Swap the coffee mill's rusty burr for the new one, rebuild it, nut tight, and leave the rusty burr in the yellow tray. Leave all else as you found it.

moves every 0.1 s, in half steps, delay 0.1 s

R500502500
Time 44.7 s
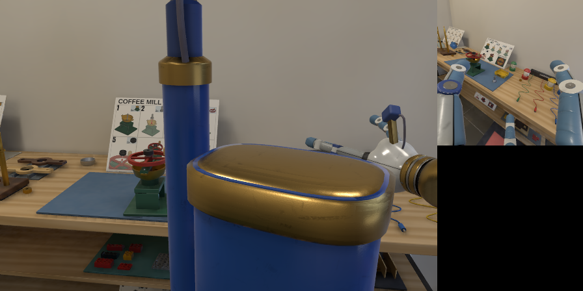C516 R557556416468507594591531529142t500418647i571541647m429541647e551577284

R500498500
R500490500e500484500
R500478500e500470500
R500466500e500460500
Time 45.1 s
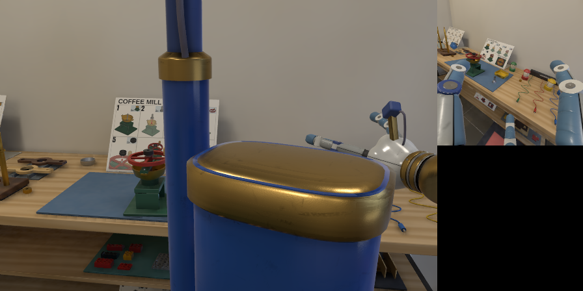C516 R557553416468507594591531529142t500418647i571541647m429541647e551576284

R500456500e500452502
R500448500e500446504
R500450500e500448504
R500454500e500452502
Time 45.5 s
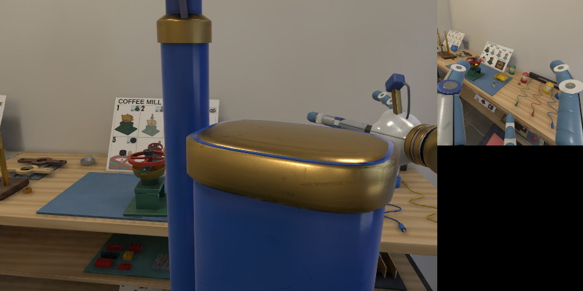C516 R557543416468507594591531529142t500418647i571541647m429541647e551566284

R500458500e500454502
R500462502e500456502
R502464500e500458502
R502464500e500460500
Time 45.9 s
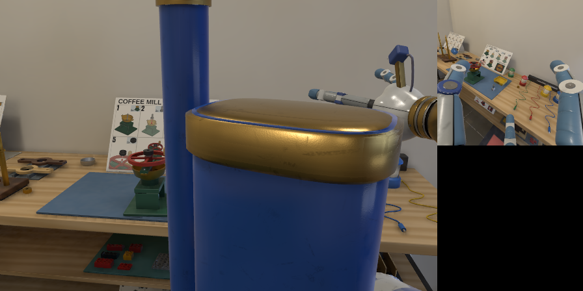C516 R557533416468507594591531529142t500418647i571541647m429541647e551556285

R500468500e502462500
R498466500e500458500
R500460500e500454500
R500458500e500452502
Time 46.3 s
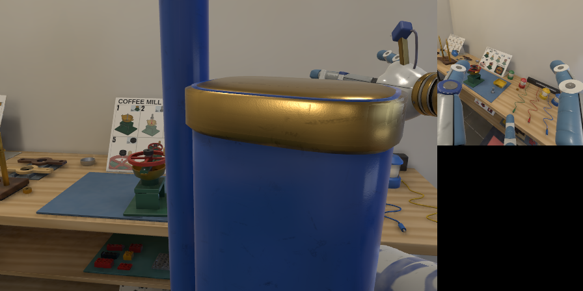C516 R557524416468507594591531529142t500418647i571541647m429541647e551548284

R500462500e500456502
R500468500e500460500
R500480500e502470500
R500492500
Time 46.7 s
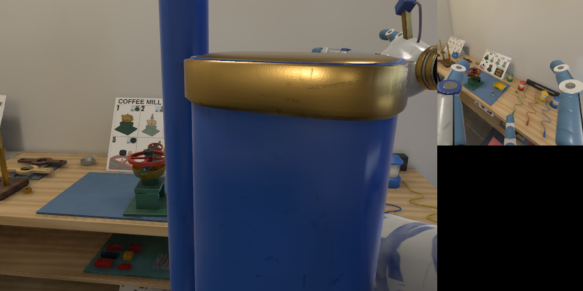C516 R557516416468507594591531529142t500418647i571541647m429541647e551539284

hold
hold
hold
hold
B500501500
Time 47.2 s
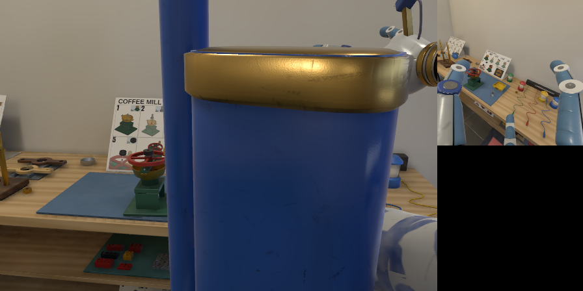C516 R557516416468507594591531529142t500418647i571541647m429541647e551537284

B500505500
R500502502 B500512500
B499519500
B499525500
